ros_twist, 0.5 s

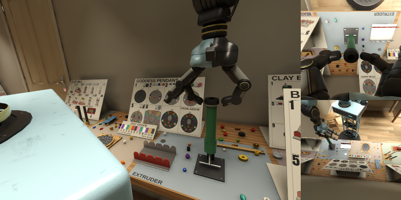R 529 39 1010, 0 0 -100, -37 93 0, 47, tips 0 -37 158, 30 125 157, 0 34 161, -30 123 158. Camera 153 -163 1141, 59 77 -26, 78 -62 -8

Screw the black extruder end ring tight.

twist: {linear: {x: -0.001, y: -0.001, z: 0.000}, angular: {x: -0.01, y: 0.00, z: 1.79}}
gripper: {position: 0.047}
thumb: {thumb_x: 0.000, thumb_y: 0.000, thumb_z: 0.000}
index: {index_x: 0.000, index_y: 0.000, index_z: 0.000}
middle: {middle_x: 0.000, middle_y: 0.000, middle_z: 0.000}
ring: {ring_x: 0.000, ring_y: 0.000, ring_z: 0.000}
